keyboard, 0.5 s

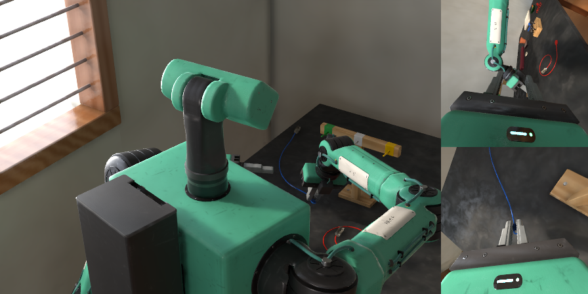R 208 1145 1633, -22 90 38, 98 19 11, 11. L 79 1020 1526, 99 7 -9, -8 99 -10, 50. Camera 1200, -2 52 86, 100 4 0

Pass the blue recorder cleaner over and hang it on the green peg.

R> a16 r52 s23 k10 e6 j13 x11 L> d22 f5 s2 k9 q9 l17 x9
